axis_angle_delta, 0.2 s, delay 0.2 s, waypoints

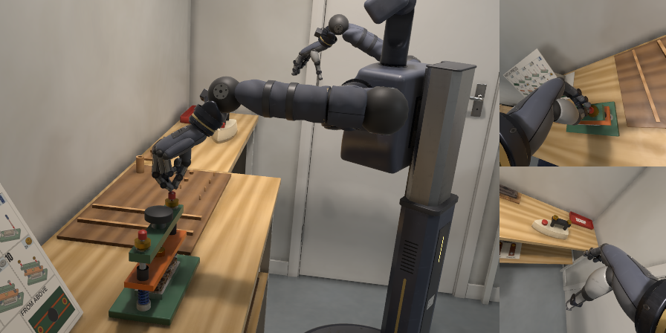R 539 -324 279, 0 0 -100, 100 1 0, 96, tips 15 -12 123, 21 106 124, 4 106 125, -13 107 122, -28 104 102. L 197 676 198, 1 -1 -100, -57 -82 0, 0, tips 16 -42 123, 24 -52 126, 6 -52 124, -10 -41 60, -22 -41 54. Base. Camera -587 1397 621, 59 -74 -33, -77 -64 6

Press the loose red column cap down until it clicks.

right position: 0.0 -0.1 0.0; rotation: -0.13 -0.14 -0.98 0.5
left position: 0.0 0.0 -0.3; rotation: -0.18 0.67 -0.72 0.7; gripper: 2.6; thumb: 0.0 1.6 0.1; index: 0.0 -1.5 0.0; middle: 0.0 -1.5 0.1; ring: 0.0 0.2 0.4; little: 0.1 0.2 0.4
base: 0.0 0.0 -0.1
